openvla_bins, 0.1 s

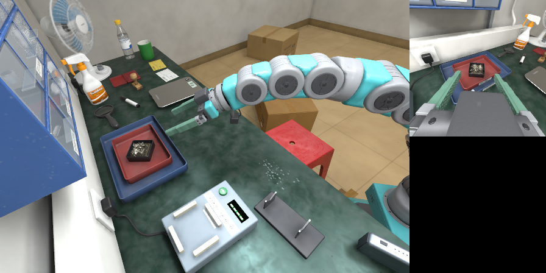R -89 -44 572, -84 33 42, 7 -71 70, 80. Camera 511, -10 -70 -71

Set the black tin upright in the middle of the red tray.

128 128 128 128 128 128 255
